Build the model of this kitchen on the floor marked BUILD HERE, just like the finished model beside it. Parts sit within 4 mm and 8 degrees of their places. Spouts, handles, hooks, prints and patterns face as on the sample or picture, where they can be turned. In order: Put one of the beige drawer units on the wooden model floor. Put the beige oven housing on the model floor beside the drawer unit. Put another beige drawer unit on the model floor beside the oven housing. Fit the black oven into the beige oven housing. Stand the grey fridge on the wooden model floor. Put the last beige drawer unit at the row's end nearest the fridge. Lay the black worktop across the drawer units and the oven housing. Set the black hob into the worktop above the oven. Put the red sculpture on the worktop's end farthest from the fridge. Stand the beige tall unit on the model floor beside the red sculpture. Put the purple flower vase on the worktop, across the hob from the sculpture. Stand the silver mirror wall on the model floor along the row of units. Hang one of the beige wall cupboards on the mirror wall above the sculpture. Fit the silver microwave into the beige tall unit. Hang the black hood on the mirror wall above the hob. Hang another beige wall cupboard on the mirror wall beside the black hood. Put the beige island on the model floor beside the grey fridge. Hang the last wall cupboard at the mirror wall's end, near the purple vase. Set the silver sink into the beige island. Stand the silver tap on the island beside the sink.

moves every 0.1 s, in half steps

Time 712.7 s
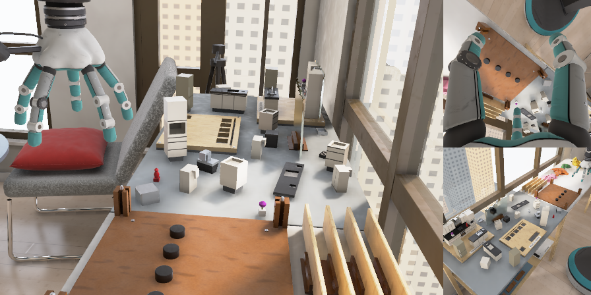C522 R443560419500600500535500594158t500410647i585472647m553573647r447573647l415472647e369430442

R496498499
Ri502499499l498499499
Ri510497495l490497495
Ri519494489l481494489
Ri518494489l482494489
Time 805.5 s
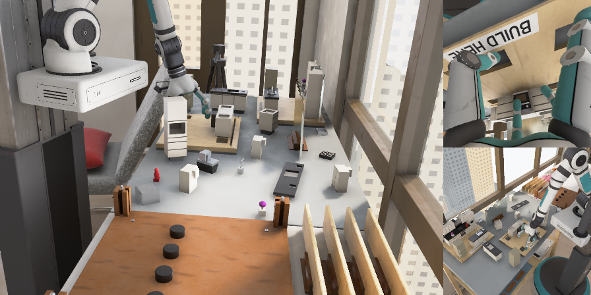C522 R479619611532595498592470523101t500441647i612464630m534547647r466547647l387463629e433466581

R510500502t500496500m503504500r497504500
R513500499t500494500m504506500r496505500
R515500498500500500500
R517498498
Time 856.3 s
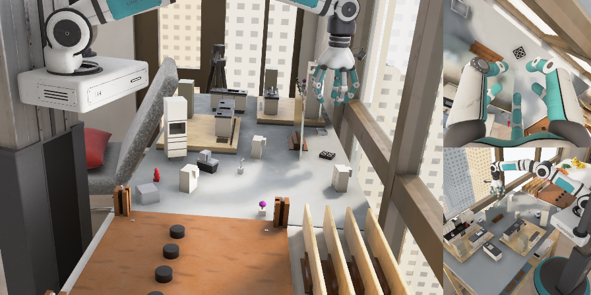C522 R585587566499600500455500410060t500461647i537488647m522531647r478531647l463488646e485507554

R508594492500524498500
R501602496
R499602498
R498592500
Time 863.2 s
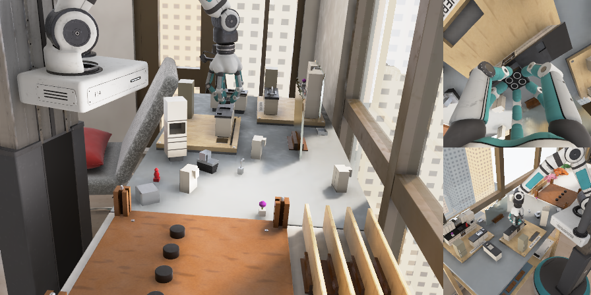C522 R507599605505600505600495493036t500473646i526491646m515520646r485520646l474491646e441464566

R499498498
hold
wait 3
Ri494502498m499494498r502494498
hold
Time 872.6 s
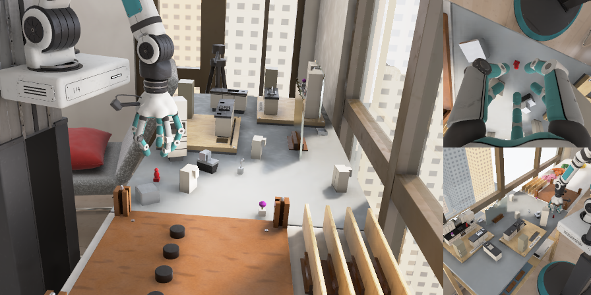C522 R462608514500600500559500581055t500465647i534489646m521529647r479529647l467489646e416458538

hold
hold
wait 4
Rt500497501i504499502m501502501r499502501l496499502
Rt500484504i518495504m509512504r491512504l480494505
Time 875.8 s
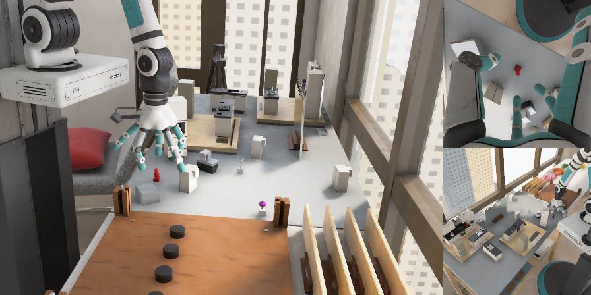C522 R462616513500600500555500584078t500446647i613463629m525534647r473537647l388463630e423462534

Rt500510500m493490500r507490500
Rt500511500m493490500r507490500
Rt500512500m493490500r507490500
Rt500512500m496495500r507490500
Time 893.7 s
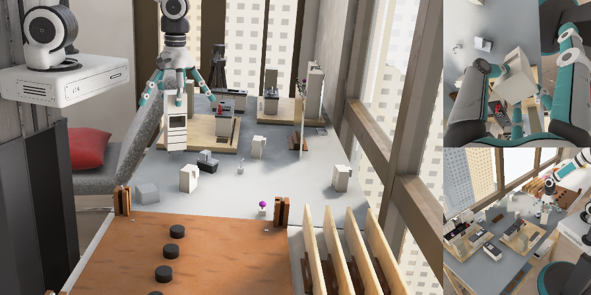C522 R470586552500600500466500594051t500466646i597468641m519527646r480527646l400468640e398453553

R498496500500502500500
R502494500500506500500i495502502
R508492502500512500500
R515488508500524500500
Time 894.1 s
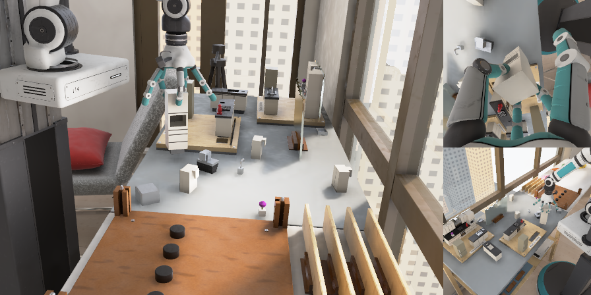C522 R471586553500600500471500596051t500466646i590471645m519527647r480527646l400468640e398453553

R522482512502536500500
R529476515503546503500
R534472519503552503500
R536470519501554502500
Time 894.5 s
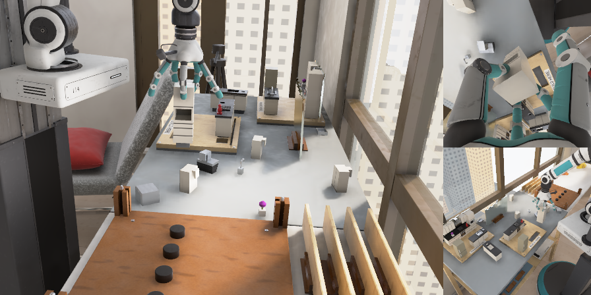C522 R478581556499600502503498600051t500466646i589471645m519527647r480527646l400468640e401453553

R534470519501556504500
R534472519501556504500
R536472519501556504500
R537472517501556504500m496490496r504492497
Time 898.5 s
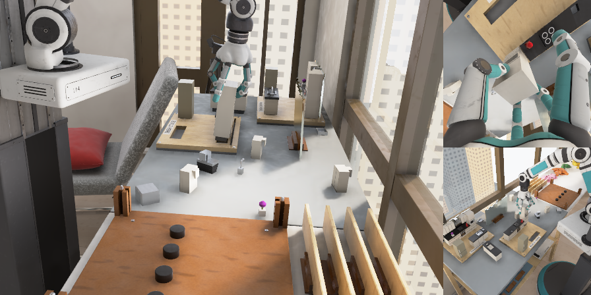C522 R509585575490599511599510493051t500466646i589471645m520527647r480527646l400468640e432464558

R498502501
R498504500
R498504500
R499502498
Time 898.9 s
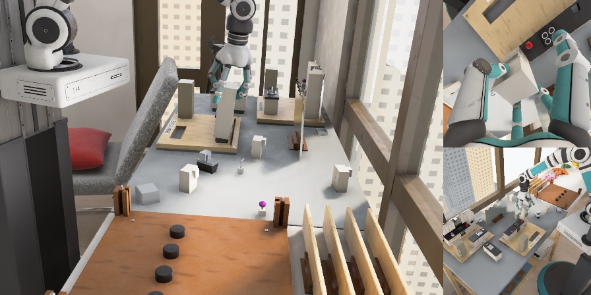C522 R509586575490599511599510493051t500466646i589471645m520526647r480527646l400468640e432465558

R501500494
R499498496499500498500
R496498501495500497500
R488498507491500494500
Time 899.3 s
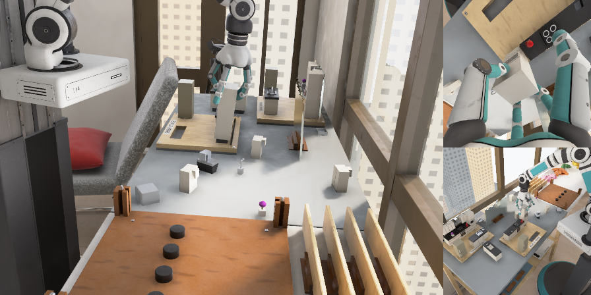C522 R509586575492599508599508493051t500466646i589471645m520526647r480527646l400468640e432465558

R482500514490502489500
R482500516490502489500
R482502514492500492500
R487506509
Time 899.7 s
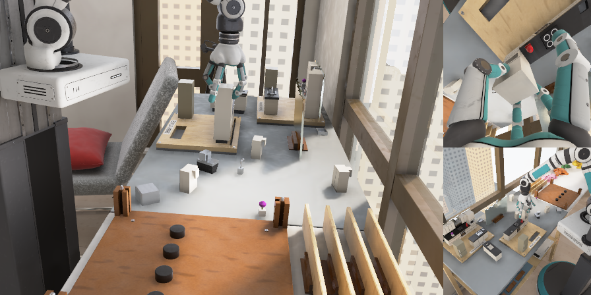C522 R506587578499600501600501492051t500466646i589471645m520526647r480527646l400468640e428462561

R493506502
R496506499
R496506499
hold
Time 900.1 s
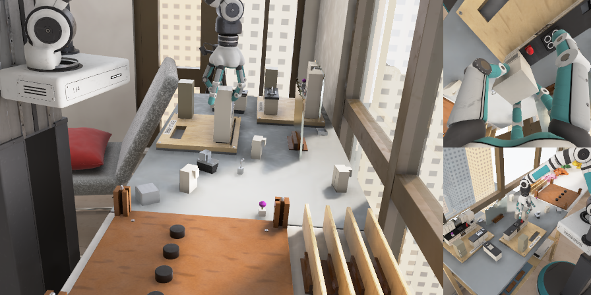C522 R506589578499600501600501492051t500465646i589471645m520526647r480527646l400468640e428463561

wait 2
R498500500t500506498m499495499r501496499
Rt500501500m499500500r500500501
Rt500499500m500501500r500501500
Rm501501500r499501500
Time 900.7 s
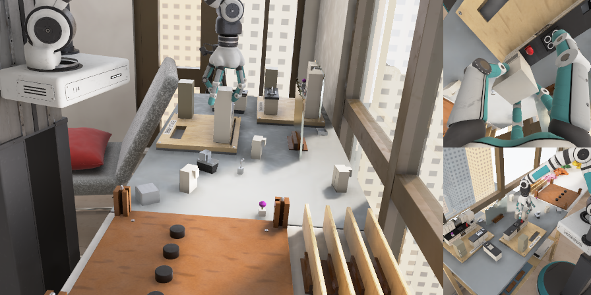C522 R506589578499600501600501492054t500464647i589471645m520528647r480528647l400468640e429463561

Rt500499500
Ri502499499m502501500r498501500l499500499
Rt500495500i503499499m504504500r497504500l498499499
Rt500492500i513496493m505507500r496506500l494498496
Ri516495490l492497494
R497498497t500498500i515495490
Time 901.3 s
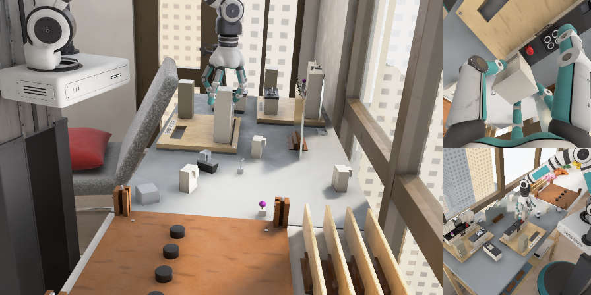C522 R506589578499600501600501492068t500456647i599468640m525533647r476533647l397466638e429463561

Ri511496491
Ri508497494r499501500l496499496
Ri505498495l496499496
Ri503499497
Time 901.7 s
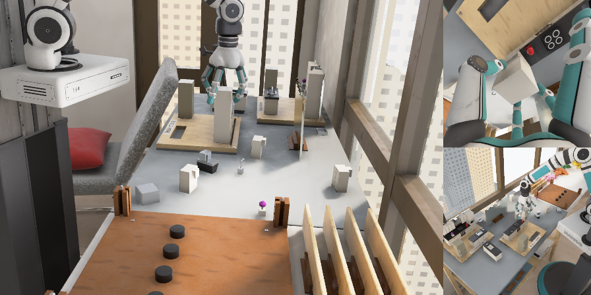C522 R506589578499600501600501492070t500457647i611464631m526535647r475535647l394465635e429463561

Rl496499497
hold
hold
R498488500i501500500l496499497
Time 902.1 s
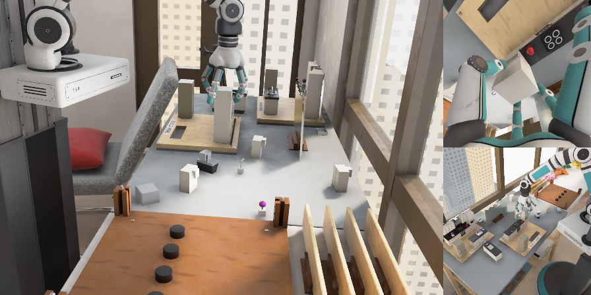C522 R506589578499600501600501492070t500457647i612464629m526535647r475535647l392465633e429463561

R496474499l496499496
R498450493500502498500l496499496
R502436482500504498500t500503500m498498500r501499500l497499497
R509446449500514500500t500506500m496495500r503496500
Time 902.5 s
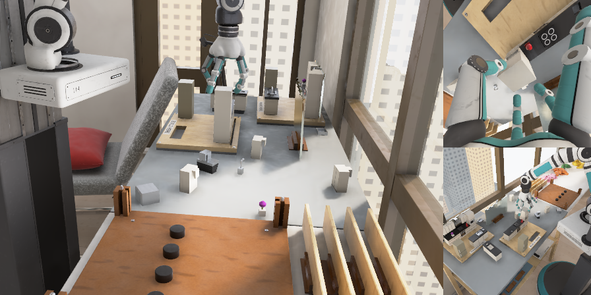C522 R506580577500600502600501490069t500458647i613463629m525535647r475535647l388464630e424460560

R516466417500524502500t500509500m494492500r505493500
R522494402498528500500t500510500m493491500r507491500
R521518400498528500500t500511500m493490500r507490500
R521530400498528500500t500506500m496495500r507490500
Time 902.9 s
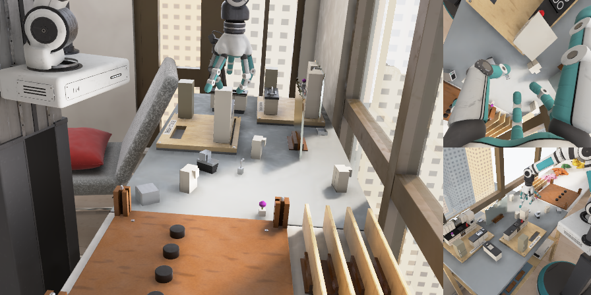C522 R511578557499600501596501471047t500469647i613463629m519526647r481526647l387464629e425461554

R520534402500528500500t500506500m496495500r503496500
R520536404500528500500t500502499m499498499
R520538404498528500500t500505498i499500501m497495498r502498498l501500501
R520540404498528500500t500502500i500500499m498498500r501498500l500499500
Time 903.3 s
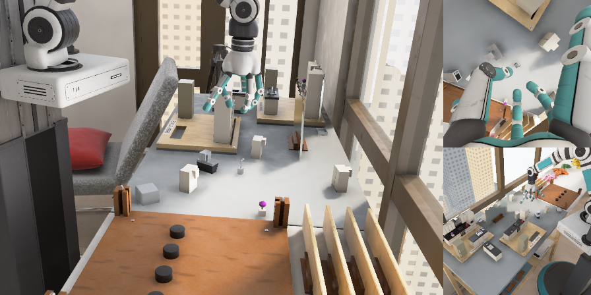C522 R515587536499600501587502451036t500474646i613463629m515521647r484522647l387464629e433465546

R520540404498528500500t500503499i499500500m498497499r502497499l501500501
R518540403498526500500t500505498i498501502m497496498r503495498l504501503
R518538403499526498500t500500501i502499498m501500500r500499500l500501500
R520538404499528498500i502499498m501501501l499500499
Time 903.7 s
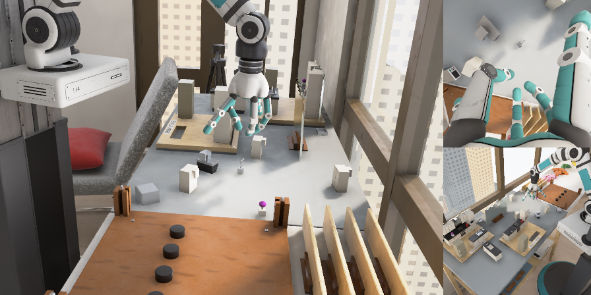C522 R520596515499600501576501435027t500479645i609465633m513517645r487518645l390464631e441472537

R520538404498528500500t500497502i504499496
R520540404498528500500
R520540404498528500500
R520540404499526498500i504499496
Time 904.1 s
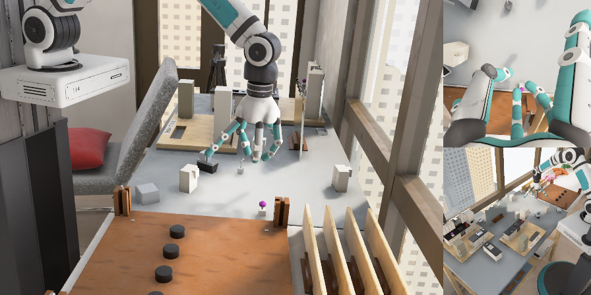C522 R525605494499600501560501420032t500476647i610465632m514519647r486519646l388464629e449483526

R519538408499526498500
R516536417498524500500
R513532431498520500500
R507526456499512498500
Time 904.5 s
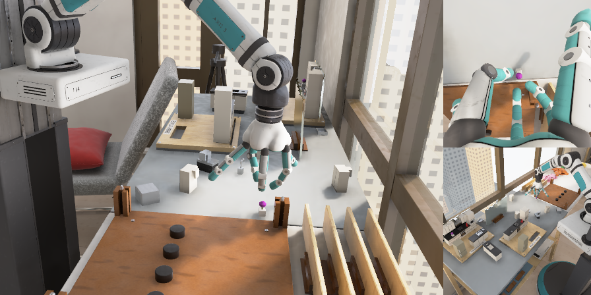C522 R529613476499600500545501411032t500476647i611464631m514519647r486519646l388464629e454495517

R502520482499506498500
R499510496
R498500500500500500500
hold
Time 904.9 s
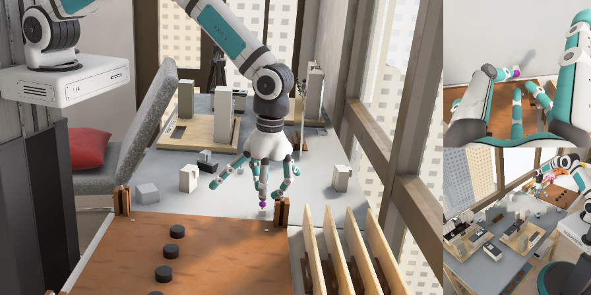C522 R529616474500600500542500409032t500476647i611464631m514519647r486519646l388464629e454497515

hold
hold
hold
hold
R500498502
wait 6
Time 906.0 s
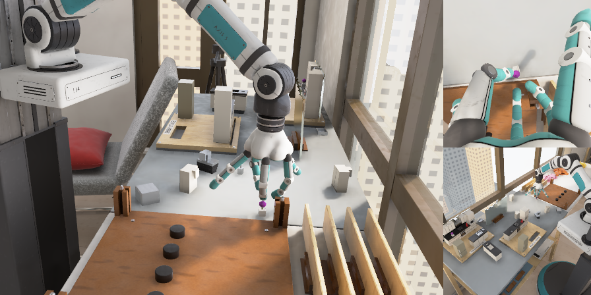C522 R529616474500600500542500409032t500476647i611464631m514519647r486519646l388464629e455497515

R496510499500502500500
R496524499
R498540500500504500500
R498546500500506500500t500502500i502499498m498499500r501500501
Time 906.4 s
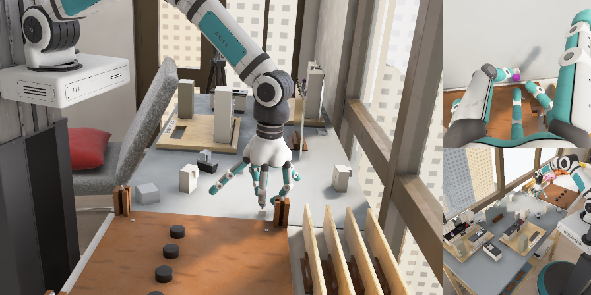C522 R529621474500600500541500409032t500476647i611464631m514519647r486519646l388464629e456500514

R496540499t500505500m497497500r503497501
R497528497499504498500t500504498i501499499m498497498r502498499l501500501
R496514499t500501500i502499498m499499500r501499500l499500500
Rt500501499m500499499r501499499
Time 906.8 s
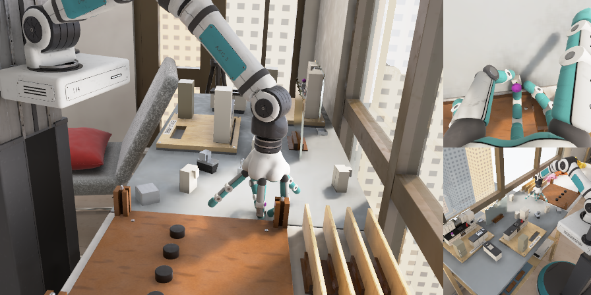C522 R529628473500600500538500407025t500480646i611464631m512517646r488517646l387464629e457504513

R500496500500500500500t500504499i500500499m498497499r502497499l502501502
Rt500501500i501500499m500499500r501499500l501500500
R498498500t500503501m498497501r502497501l499499499
Rt500503501i503499497r502497501
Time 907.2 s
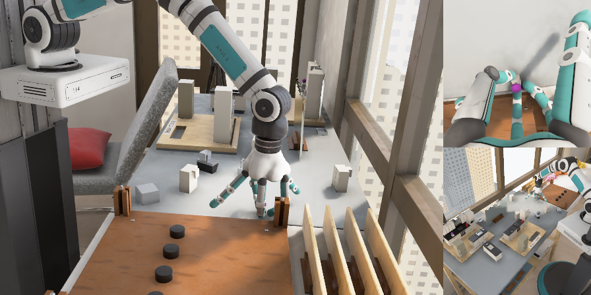C522 R529628474500600500538500407022t500481646i610464632m512516646r489516646l390465632e458504513

Rm498497500r503496500
R498498500t500501499m499499499r501498499
Rt500504498i501500499m497496498r503496498l501500501
R498496500i499500501r502497498l504501503
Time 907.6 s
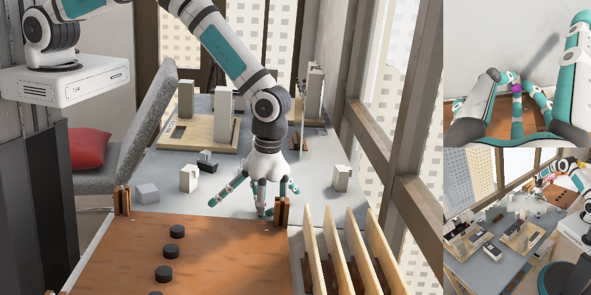C522 R529628473500600500538500407016t500484646i610464632m510513646r491513646l387463629e458504513

R498488500t500503499i498501502m498498499l505502504
R498480500l504502504
R498476500i498500501l506502505
R498476501
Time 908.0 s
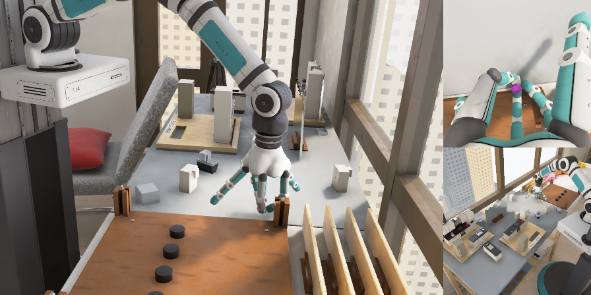C522 R529625473500600500538500407014t500485646i608465634m509513646r491512646l392465634e457502514

Ri499500501l502501502
R498494500i497501502l501500501
hold
Rt500503499i498501502l499500499
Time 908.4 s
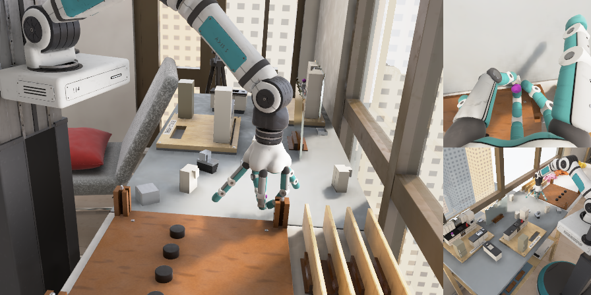C522 R529623473500600500538500407014t500485646i604466636m509513646r491512646l395466636e456501514

R498496501i497501502m499498499
R496492509500494500500
R493486521500486500500i499500500
R489474543502476499500i499501501m498498499l498499498
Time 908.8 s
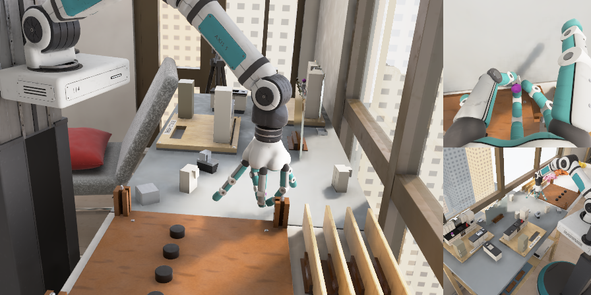C522 R529622476500600500542500409014t500485646i601467638m509512646r491512646l397467638e456499515

R487460563502464499500t500503498i498501501
R485450579500454498500t500504498i497501502
R483446586501450496500l497499498
R481444592503448497500i498501501m498497498
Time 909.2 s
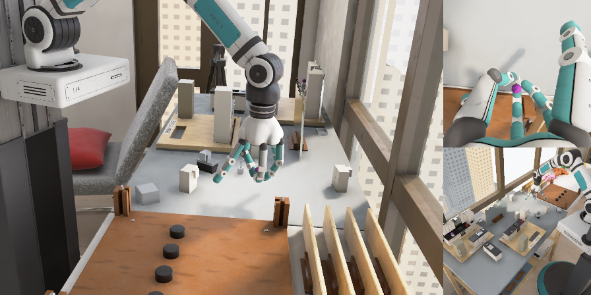C522 R526612492502600501569499427014t500486646i599468640m509513646r491512646l399467639e451487524

R481444592502446499500
R482442590500446498500
R482442590501446496500
R482444590503448497500
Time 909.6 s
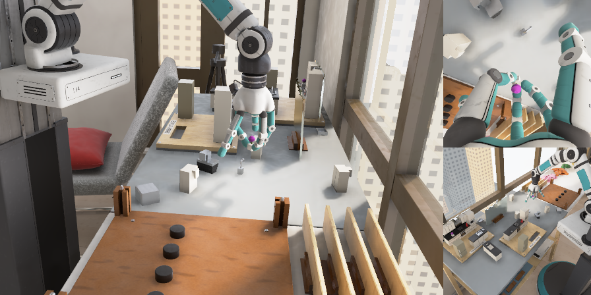C522 R523600512504600502592497461014t500486646i598469640m509512646r491512646l396466637e443475535

R480444590501448496500
R479444592501446496500
R481446592501446496500
R481448592501446496500
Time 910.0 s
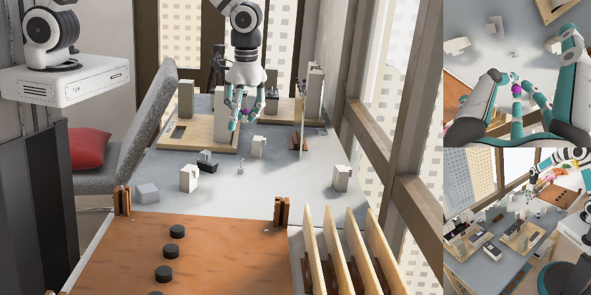C522 R519588532506600504600494500014t500486646i598469640m509512646r491512646l396466637e434466544

R481448592501446496500
R479448592499446496500
R479450594499444496500
R480454596499444496500
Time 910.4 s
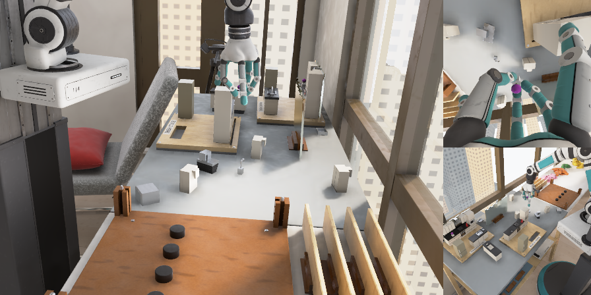C522 R516578553507600505591491541014t500486646i598469640m509512646r491512646l396466637e425461552

R480460596499444494500
R480472596499444494500
R480486596499444494500
R480502596498444493500
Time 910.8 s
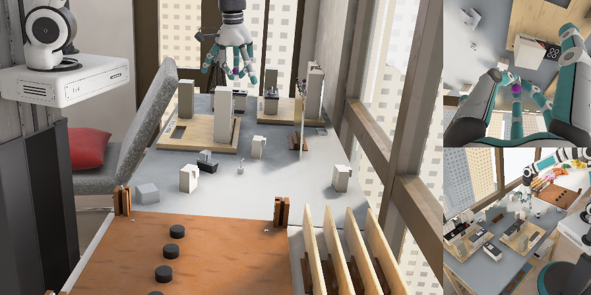C522 R512572575509599507565489575014t500486646i598469640m509512646r491512646l396466637e419458557

R480514596498444493500
R481528594498444493500
R481538594498444493500
R479546592498446493500
